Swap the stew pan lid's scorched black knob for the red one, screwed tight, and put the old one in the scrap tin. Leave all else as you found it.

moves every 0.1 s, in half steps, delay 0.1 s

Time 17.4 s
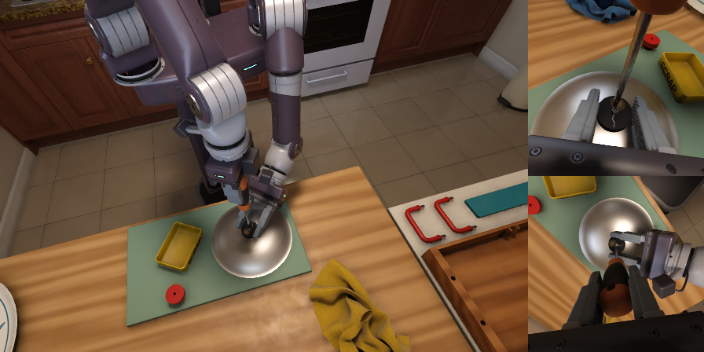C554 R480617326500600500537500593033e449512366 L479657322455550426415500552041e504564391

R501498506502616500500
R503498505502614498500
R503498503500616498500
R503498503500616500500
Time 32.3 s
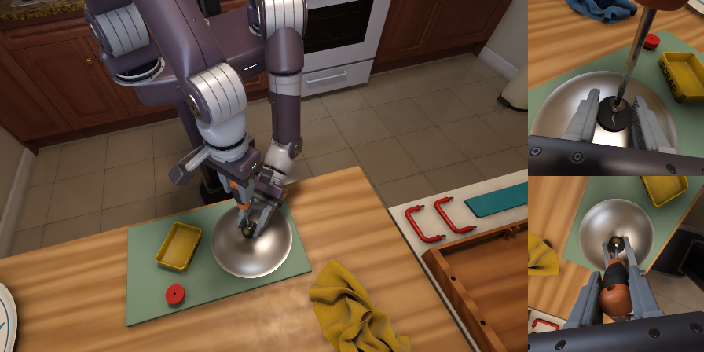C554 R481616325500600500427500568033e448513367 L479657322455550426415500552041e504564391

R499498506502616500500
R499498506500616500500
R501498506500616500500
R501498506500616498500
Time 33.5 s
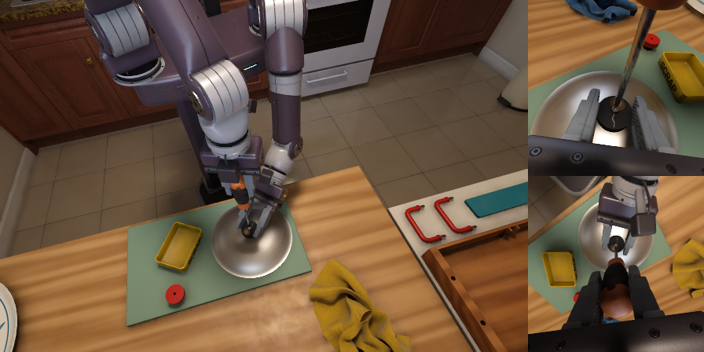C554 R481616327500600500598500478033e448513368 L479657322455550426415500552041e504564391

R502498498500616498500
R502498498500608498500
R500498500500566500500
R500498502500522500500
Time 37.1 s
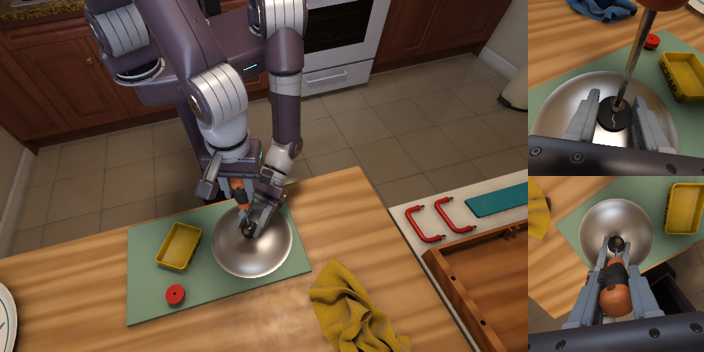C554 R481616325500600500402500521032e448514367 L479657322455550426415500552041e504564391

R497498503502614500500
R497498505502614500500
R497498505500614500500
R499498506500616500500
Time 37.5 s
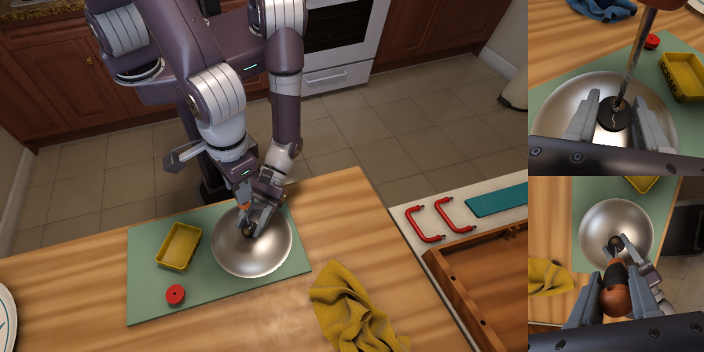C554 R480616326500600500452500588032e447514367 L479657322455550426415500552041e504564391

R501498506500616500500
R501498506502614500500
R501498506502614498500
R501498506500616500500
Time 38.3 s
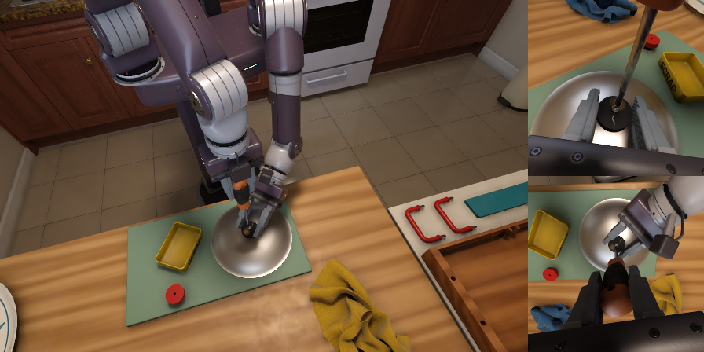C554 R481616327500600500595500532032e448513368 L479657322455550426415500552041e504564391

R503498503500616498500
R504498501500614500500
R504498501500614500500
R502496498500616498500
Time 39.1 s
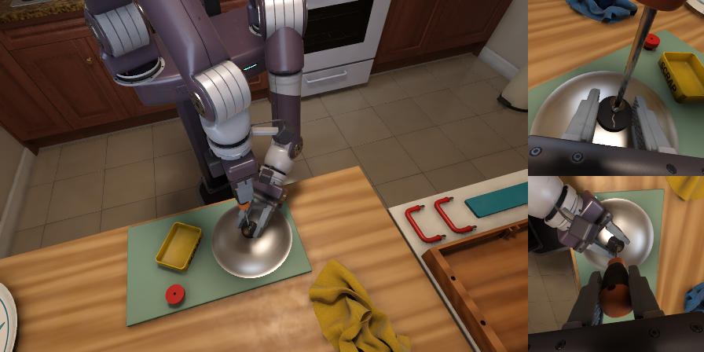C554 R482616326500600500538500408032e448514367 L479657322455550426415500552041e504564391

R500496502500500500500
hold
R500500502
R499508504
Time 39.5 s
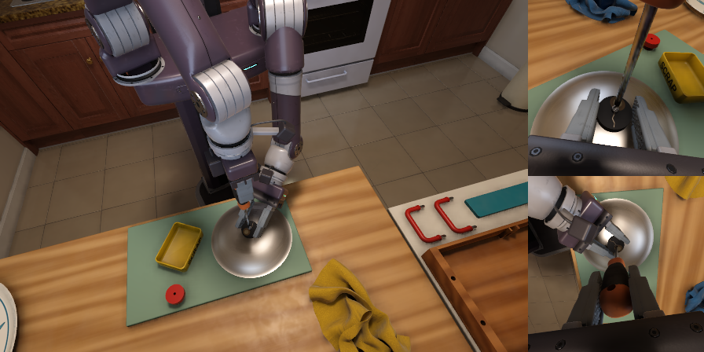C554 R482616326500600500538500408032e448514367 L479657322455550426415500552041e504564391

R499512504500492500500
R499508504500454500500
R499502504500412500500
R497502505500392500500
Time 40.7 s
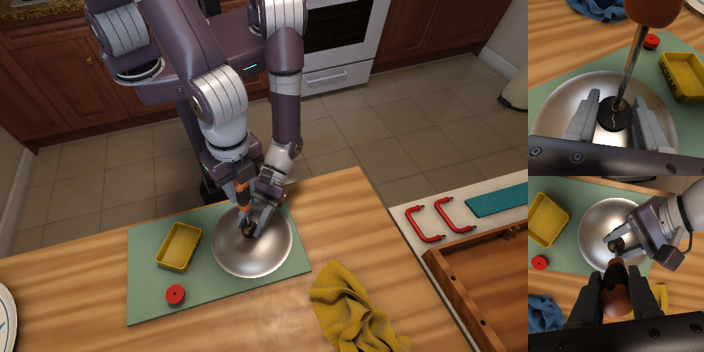C554 R481618327500600500574500567032e448514367 L479657323455550426415500552041e504564391

R498502498500388502500
R500502498498388502500
R500502500498388500500
R498502500498388500500
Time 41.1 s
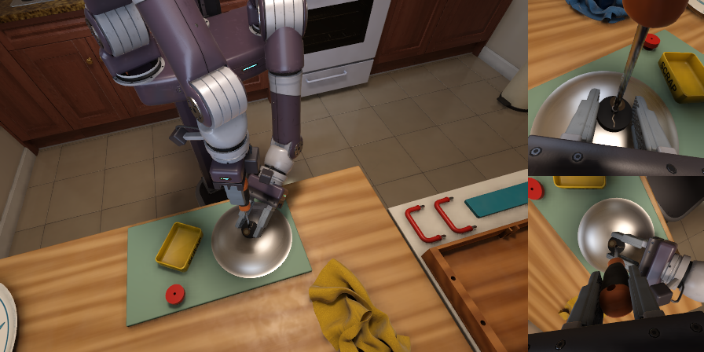C554 R480618326500600500500500600032e448515367 L479657322455550426415500552041e504564391

R498498498498396500500
R492480498500444500500
R480458497500498500500
R444448493500534502500
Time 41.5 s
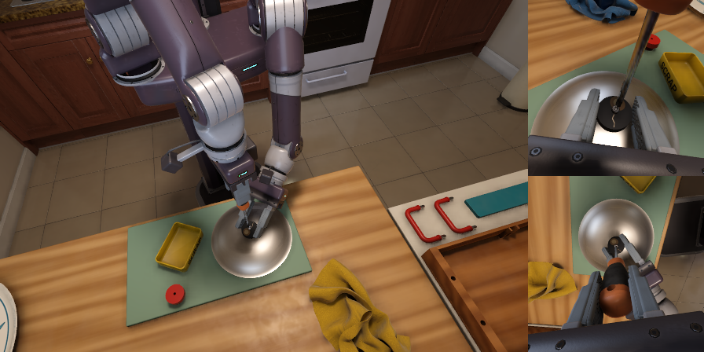C554 R479616325501600500447500585032e447514367 L479657322455550426415500552041e504564391

R407450487500552502500
R387468482500556500500
R382484479500556500500
R380492479502556502500 L500490500
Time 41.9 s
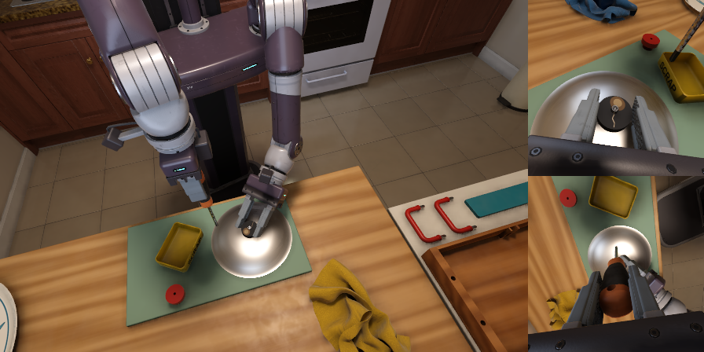C554 R459607322501600500481500598032e436507370 L479657323455550426415500552041e504564391

R378496478502556502500 L502478502
R379498480500554502500 L502466502
R379500482499554504500 L500464502
R379500480499554504500 L500474502
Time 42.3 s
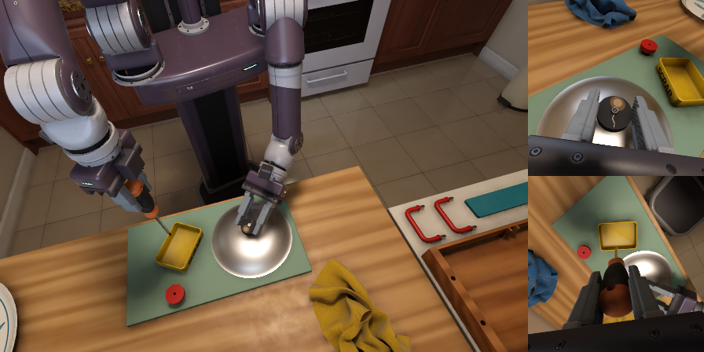C554 R433607317501600500522500597032e424505370 L479652322456550426414500552041e504560392

R388500480500548502500
R411500486500538502500
R443500491500526502500
R472498498
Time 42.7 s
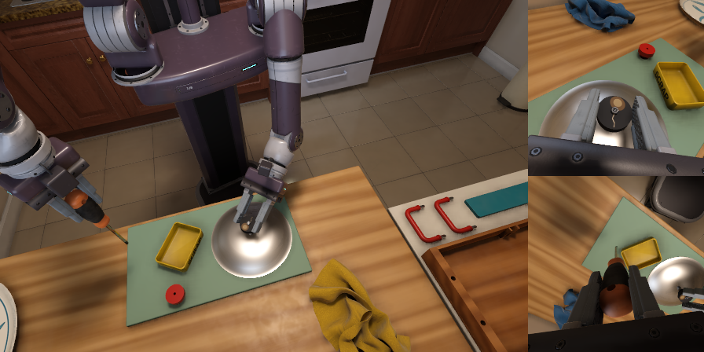C554 R412607313501600500552500586032e415506368 L479650322455551426415500552041e504557392

R491498502500504502500
hold
hold
L474502498500504500500
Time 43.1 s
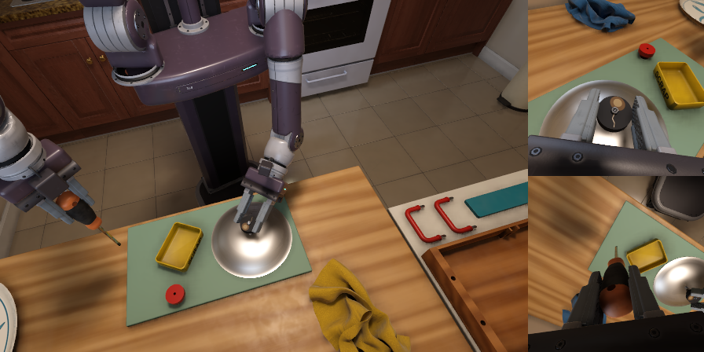C554 R410607313500600500555500584032e413506367 L479650322455550426414500552041e504557393

L445504491500508500500
L419504487500512500500
L403506486500514502500
L397508485500516502500
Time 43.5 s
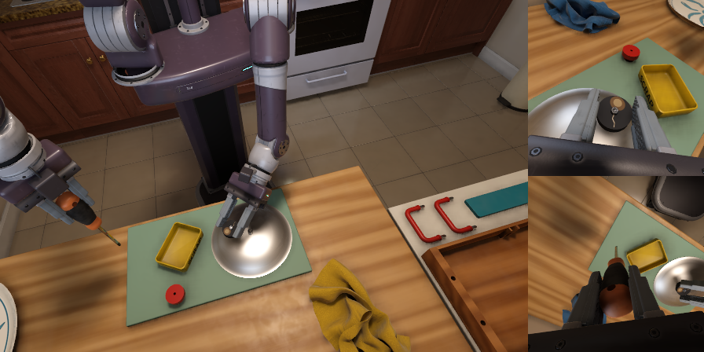C554 R410607313500600500555500584032e413506367 L466651320451551429418500558041e498559391

R502496502 L395508484500516500500
L397506485498516500500
L402506488498516500500
L420504490500512500500
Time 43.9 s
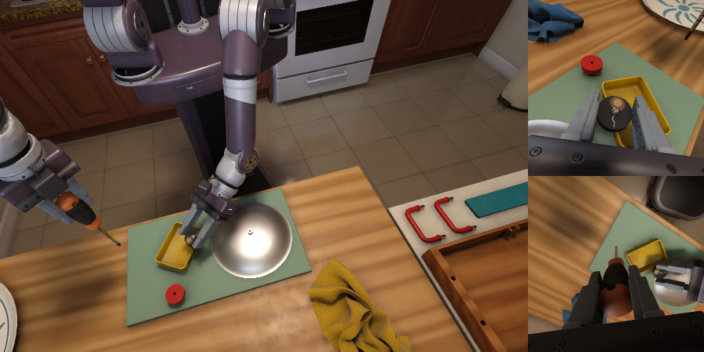C554 R410607313500600500555500584032e413506367 L443654316442550436426501567041e486564389

L446502494500508502500
L474498498
L493496503500502500500
hold
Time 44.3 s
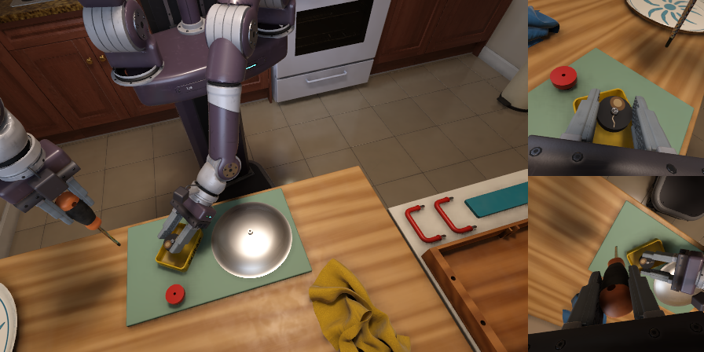C554 R410607313500600500555500584032e413506367 L432654315439550439429500571041e480568388

L502498502
L502502502
L502516502
L502530500
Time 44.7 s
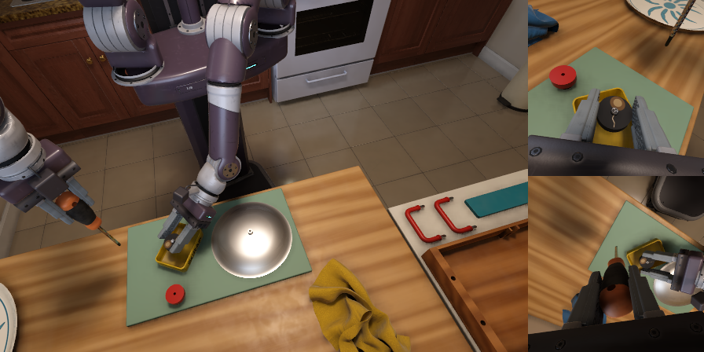C554 R410607313500600500555500584032e413506367 L432655315439551439429500571041e480568388

L502534500
L502530502
L501516504
hold
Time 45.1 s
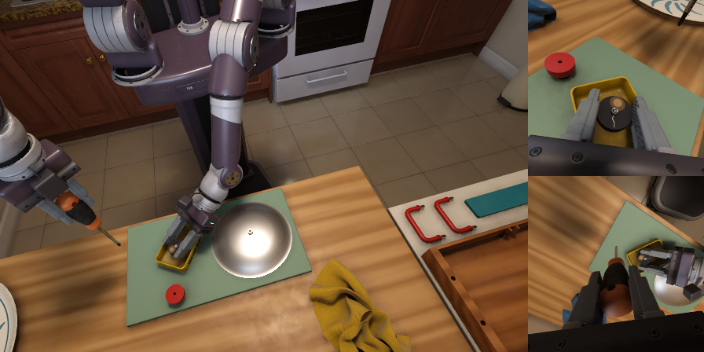C554 R410607313500600500555500584032e413506367 L433662315439551439429500571041e480575387

L501500504
hold
L502500502500500500510
L502500502500500500507
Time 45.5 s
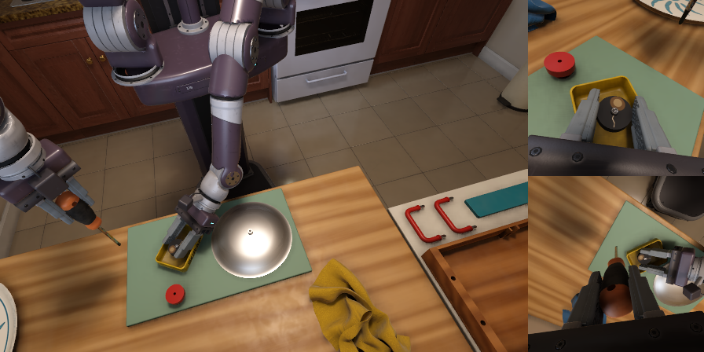C554 R410607313500600500555500584032e413506367 L433662315439550439429500571041e480576387

hold
hold
L500496502
L500472498
L501448488500502500506
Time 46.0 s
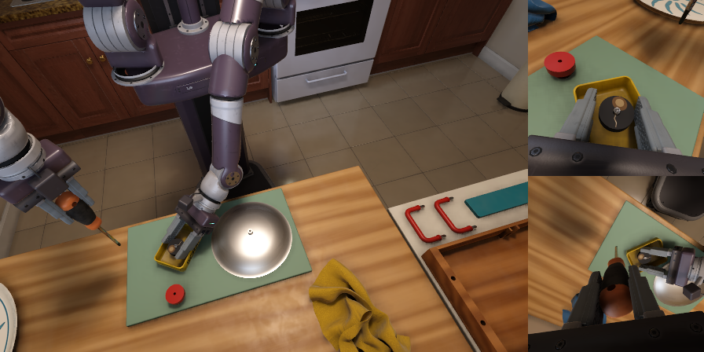C554 R410607313500600500555500584032e413506367 L433662315439550439429500571048e480576387

L505454452502508498500
L509474416505514495500
L514492396506516493500
L513500398505514495500
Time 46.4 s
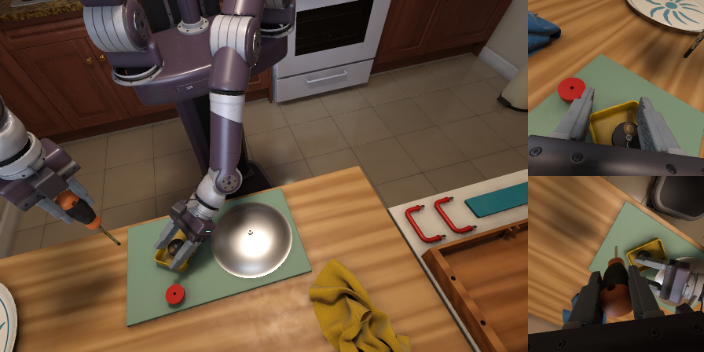C554 R410607313500600500555500584032e413506367 L433654305436553444434500575054e482572381

L513510427503508497500
L510516457501504496500
L504510482
hold
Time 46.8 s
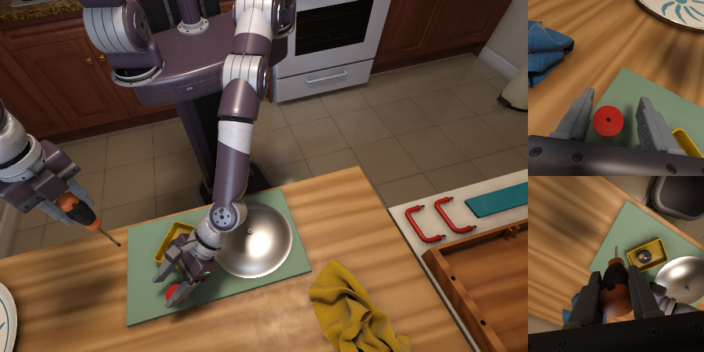C554 R410607312500600500555500584032e413506367 L435657288434557451440499580054e485588375

hold
hold
hold
hold
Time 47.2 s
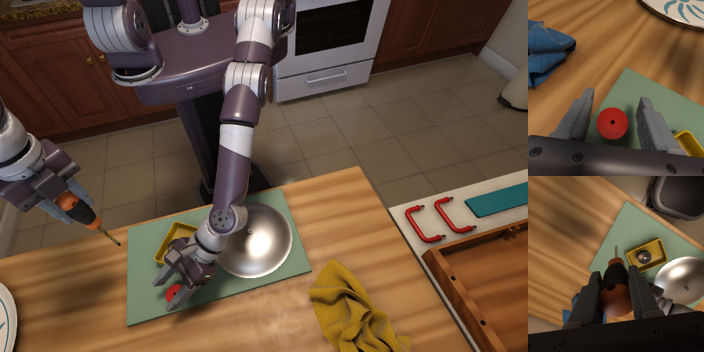C554 R410607313500600500555500584032e413506367 L435657287434557451440500580054e485590375

L503498505
L503498507
hold
hold
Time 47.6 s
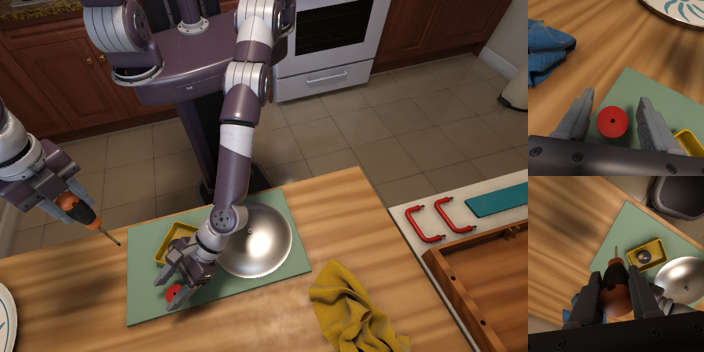C554 R410607313500600500555500584032e413506367 L435658287434557451440500580054e485590375

hold
L503508507
L504522509
L503526507
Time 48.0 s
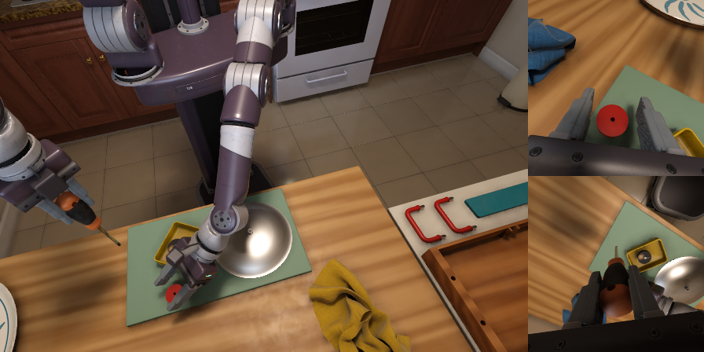C554 R410607313500600500555500584032e413506367 L435659288434557451440500580054e485591375

L501520504
L501510504
hold
hold
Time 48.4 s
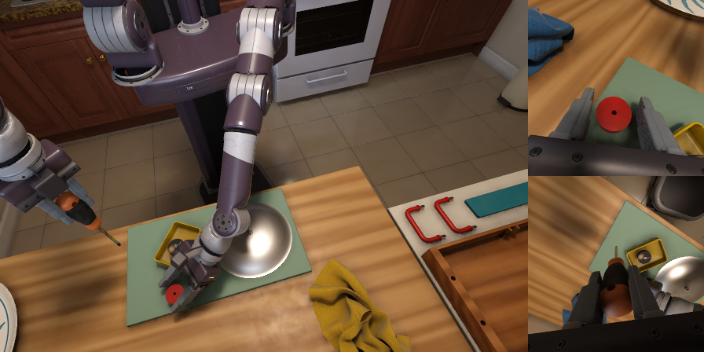C554 R410607313500600500555500584032e413506367 L436663288434557451440500580054e486598377

hold
L501498504500500500460
L501498504500500500460
L501496504500500500460
hold
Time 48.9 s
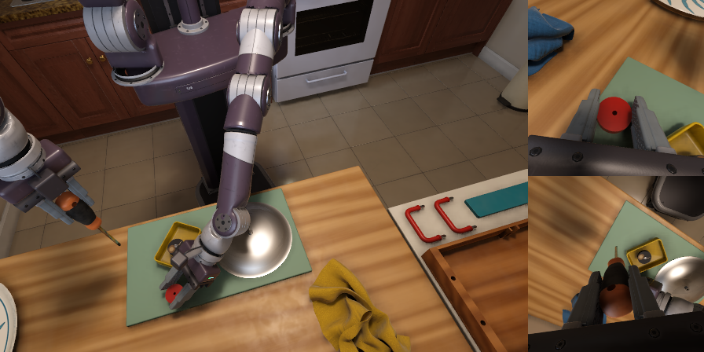C554 R410607313500600500555500584032e413506367 L436663288434557451440500580040e486599377

hold
hold
L501472504
L505444507
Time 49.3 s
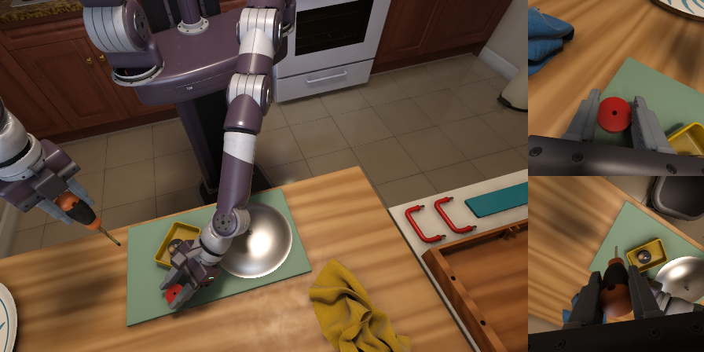C554 R410607313500600500555500584032e413506367 L436663288434557451440500580040e486598377

L520430519503496497500
L539430534508490494500
L562456553510486490500
L579484567513482487500
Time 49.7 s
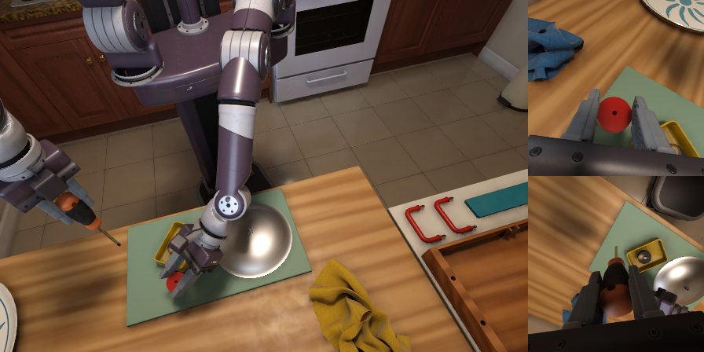C554 R410607313500600500555500584032e413506367 L442649292439560448435500576040e486574374

L584500573515478487500
L586502573517478488500
L586504571517478488500
L587504569515478487500
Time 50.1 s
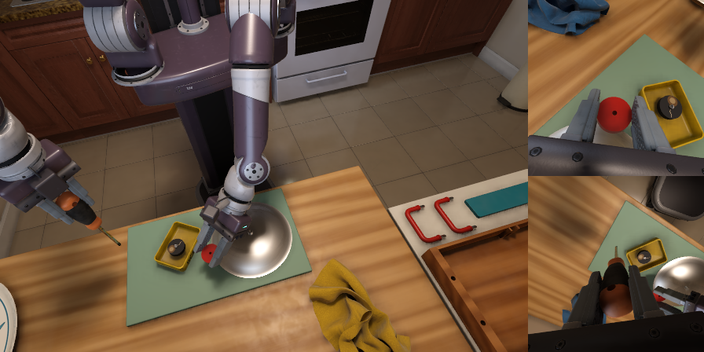C554 R410607313500600500555500584032e413506367 L460649306453570446424499565040e492556380

L579504565513480487500
L569504559513482489500
L546514541510488492500
L522522521
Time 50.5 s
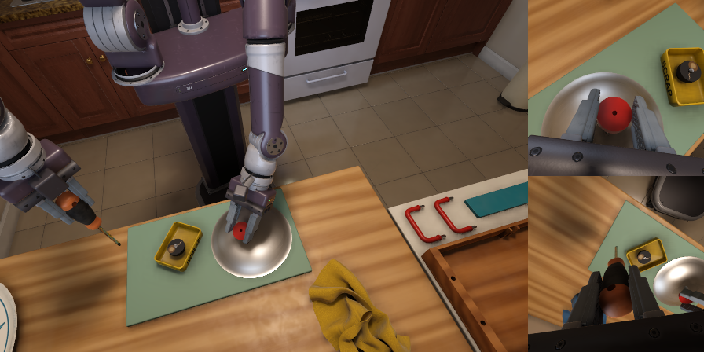C554 R410607313500600500555500584032e413506367 L476650318467578447415500553040e497547386

L508516508502498498500
hold
hold
hold
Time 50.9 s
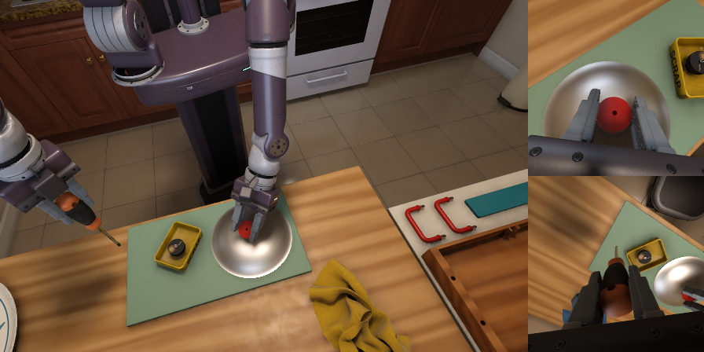C554 R410607313500600500555500584032e413506367 L478653320469580448414500552040e498548386

L501502504
L503508505
L503508505
L503502507
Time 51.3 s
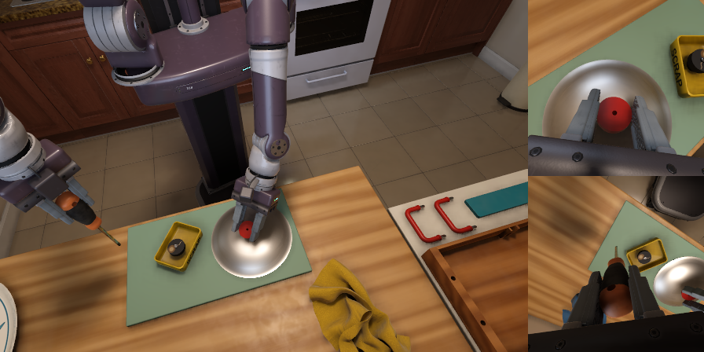C554 R410607313500600500555500584032e413506367 L478655320469580448414500552040e498549386

L504500509
L504498509
L505500507498500500500
L503500507495500503500
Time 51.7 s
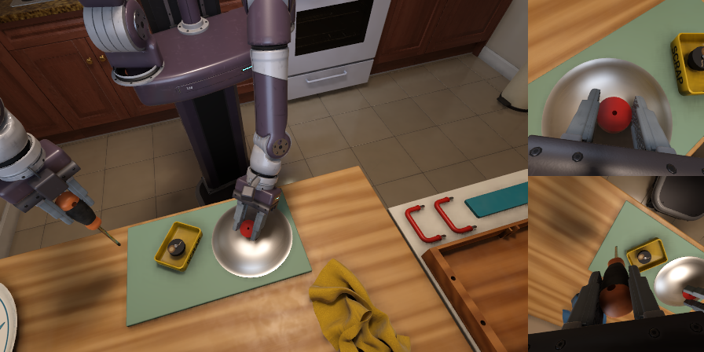C554 R410607313500600500555500584032e413506367 L478655321469579448414500552040e498550387

L502502509486500509500
Re500498498 L502502509478500514500e514534530
Re501498496 L503502507474500517500e516540528
L503502507472500516500
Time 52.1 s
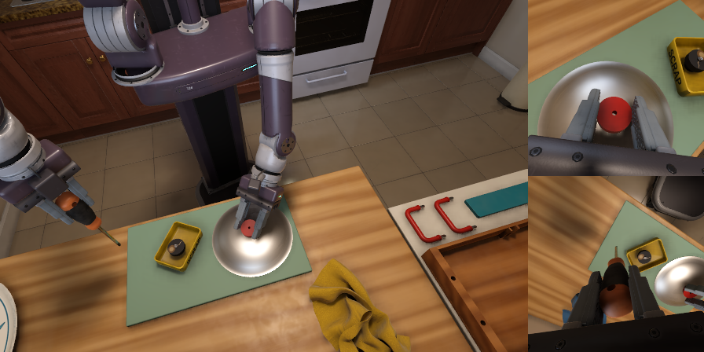C554 R410607313500600500555500584032e413506367 L479656322463570439414500552040e500554391

L503504505477500511500
L503504505486500509500
L501502504493500505500
hold
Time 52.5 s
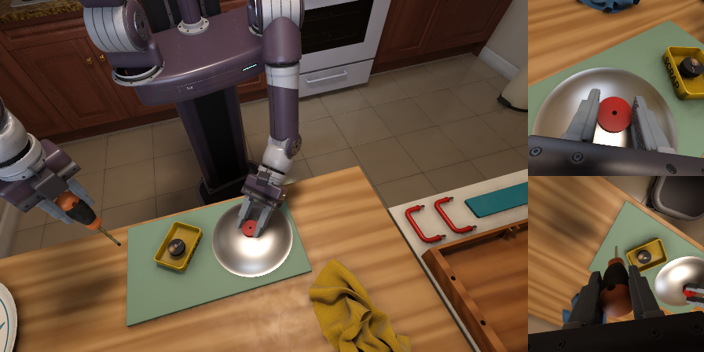C554 R410607313500600500555500584032e413506367 L480657323458557430414500552040e503561393

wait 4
L500500502
hold
hold
L500500502500500502512
hold
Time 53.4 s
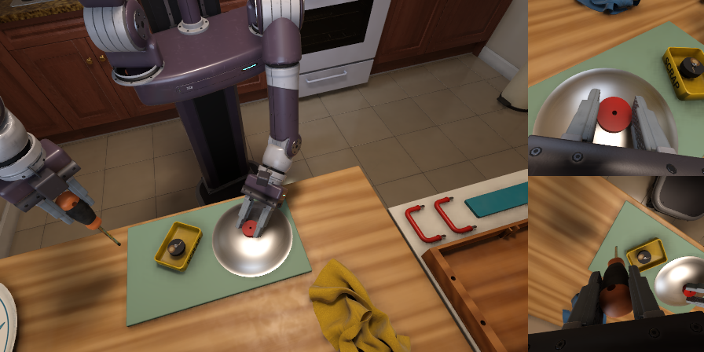C554 R410607313500600500555500584032e413506367 L480657323458557429414501552040e503562394

hold
hold
L498484502
L491460502500502500500
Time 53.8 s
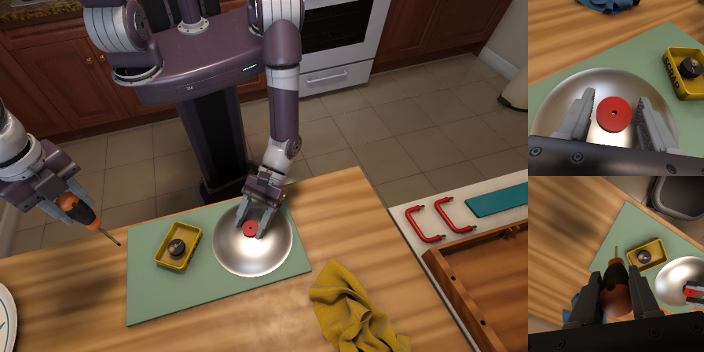C554 R410607313500600500555500584032e413506367 L479657322457557430414500552052e503562393

L468458497500506500500
L430474490498510502500
L405488484498514502500
L395496482498516502500
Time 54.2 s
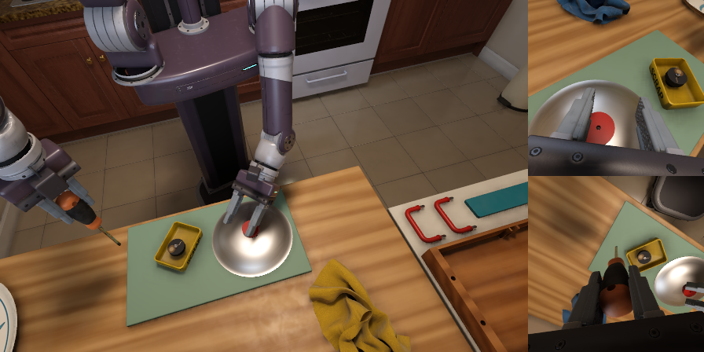C554 R410607313500600500555500584032e413506367 L471651321455556431416500555052e499557394

L395500484498516502500
L395498484497516503500
L399498485497516503500
L405502486498516502500
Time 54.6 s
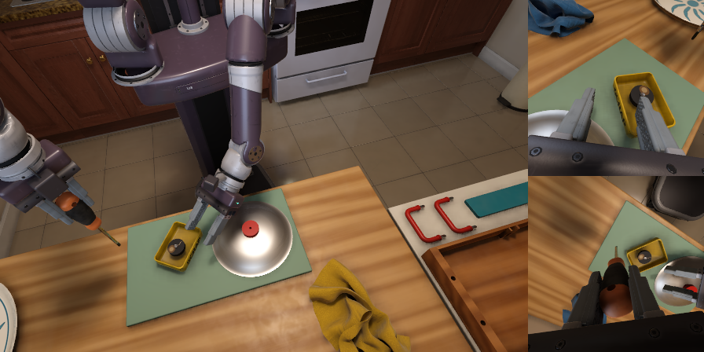C554 R410607313500600500555500584032e413506367 L448650317446555436423500564052e488561392

L428512490498512502500
L460524497498506502500
L485524501
L500512502
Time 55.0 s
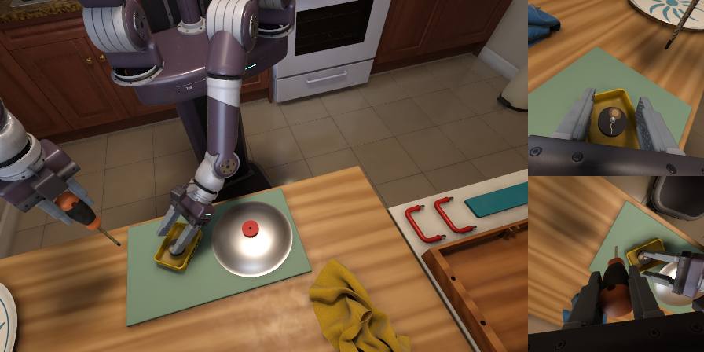C554 R410607313500600500555500584032e413506367 L432654315440554440429500571052e480567389

hold
L502498502
hold
hold
hold
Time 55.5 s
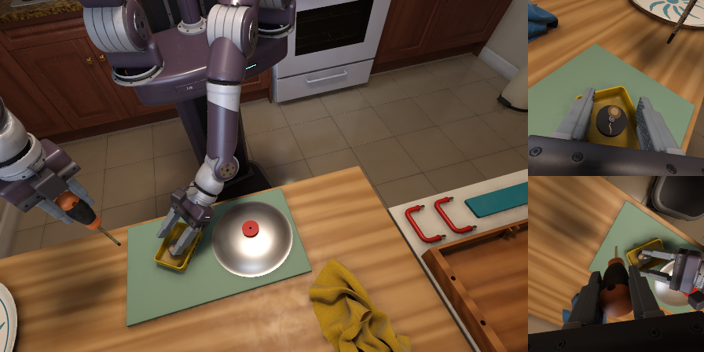C554 R410607313500600500555500584032e413506367 L432655315440553440429500571052e480569389

L502496500
hold
hold
hold
L503506507500500500468
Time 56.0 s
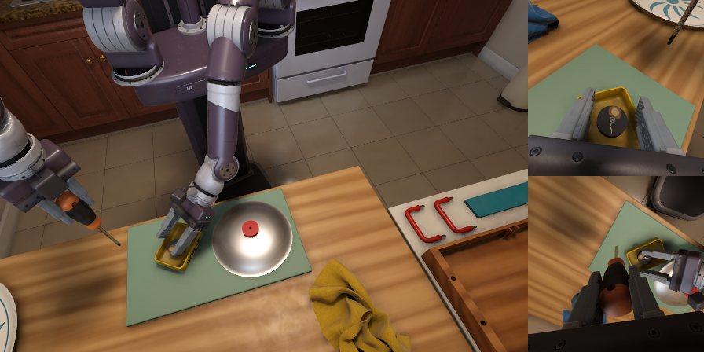C554 R410607313500600500555500584032e413506367 L432655315440553440429500571052e480569389

L504516509
L505518507
L501516504
hold
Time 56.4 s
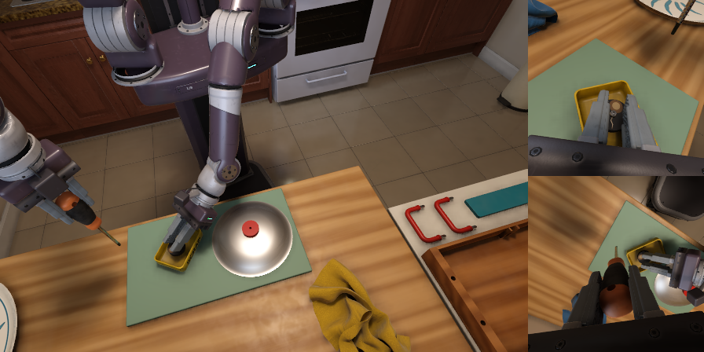C554 R410607313500600500555500584032e413506367 L433659316440553440429500571020e480571389

hold
L502498502
L502498502500500500480
hold
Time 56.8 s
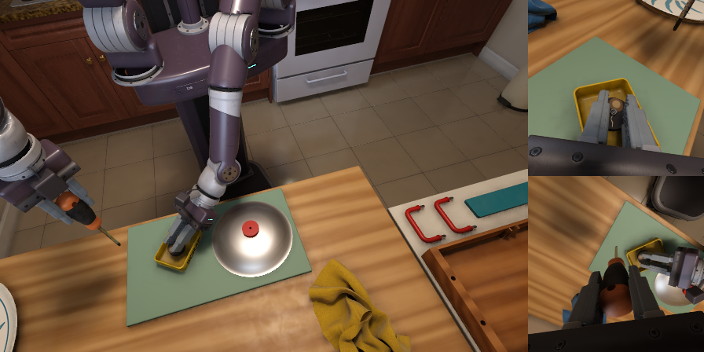C554 R410607313500600500555500584032e413506367 L433660316440553440429500571020e480573389

hold
hold
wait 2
L502480502
L502458502
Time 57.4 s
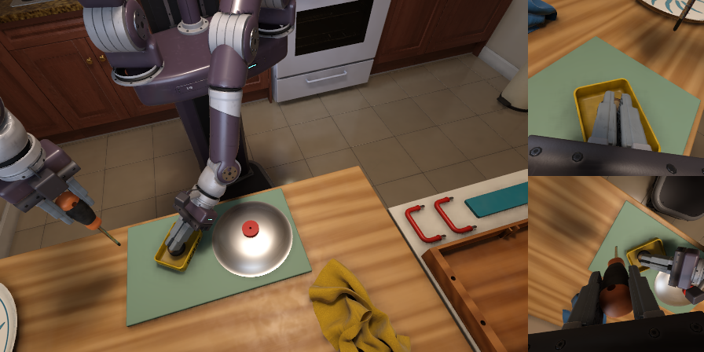C554 R410607313500600500555500584032e413506367 L433659316440554440429500571008e480572389

L507440504
L519432506500498500500
L553448512500492500500
L584474517500488500500
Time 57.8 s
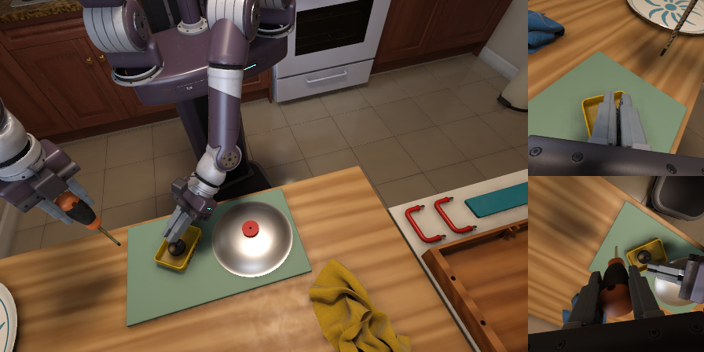C554 R410607313500600500555500584032e413506367 L436647316441553439428500569008e482562391

L602490519500486500500
L608496521500484500500
L608500521500484500500
L604500522500484500500
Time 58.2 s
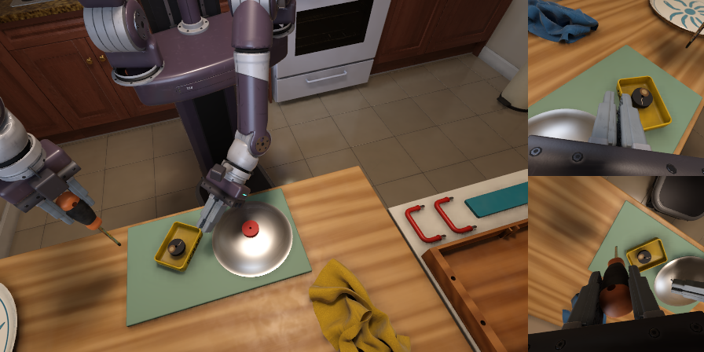C554 R410607313500600500555500584032e413506367 L458645320448553433421500561008e492555394

L598500520500484500500
L586504518500486500500
L559512511500490500500
L531520507
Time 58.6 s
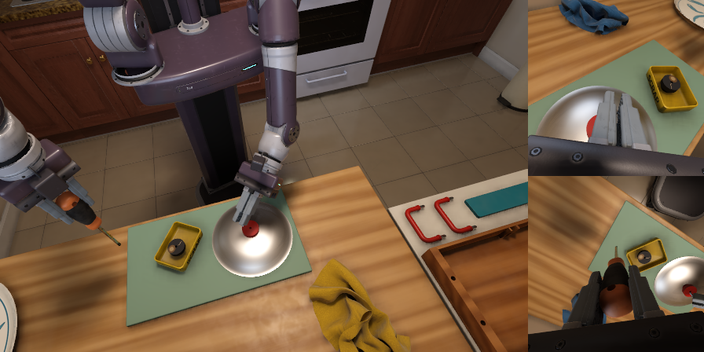C554 R410607313500600500555500584032e413506367 L478645323455553428415500553008e502553396

L511514505
hold
hold
hold
L502504502
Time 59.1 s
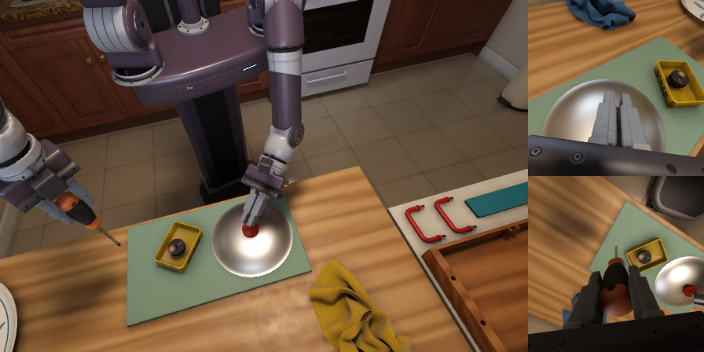C554 R410607313500600500555500584032e413506367 L480648324456553428414500552008e504555396

L502508502
L502510502
L500510502
L500512502
